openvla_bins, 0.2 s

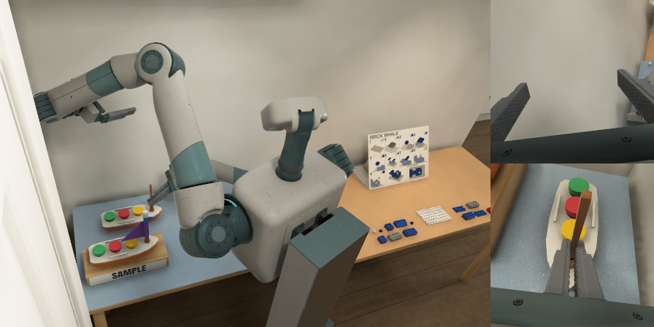R -399 163 1673, -77 63 14, -38 -62 69, 7. L -412 -219 1270, 45 -27 85, 67 73 -12, 128. Camera 1317, 11 -77 -63

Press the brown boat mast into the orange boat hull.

128 128 128 128 128 128 0 128 128 128 128 128 128 255
